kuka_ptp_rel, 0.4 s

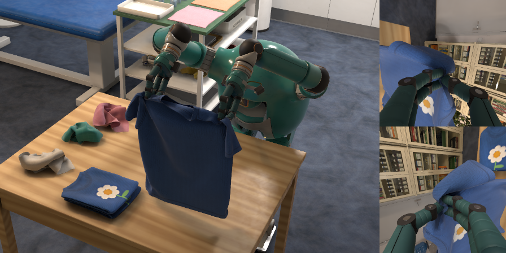R joints 153 44 -77 51 -110 73 42, 778 -96 1179, 85 1 -53, -53 0 -85, 0, tips 0 -6 143, 12 6 145, -12 7 145. L joints 152 50 -76 56 -109 74 39, 776 142 1176, 84 0 -54, 54 -1 84, 0, tips 0 5 142, 12 -7 144, -12 -7 145. Torso joints 274. Base. Camera 1959 625 1978, -75 -37 -55, -46 89 2

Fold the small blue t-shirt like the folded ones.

R: PTP_REL {A1 -0.41, A2 3.68, A3 0.09, A4 8.58, A5 -0.20, A6 2.26, A7 4.77}
L: PTP_REL {A1 -0.49, A2 4.01, A3 -0.01, A4 9.23, A5 -0.74, A6 1.77, A7 5.12}
L: GRIP(0.6)
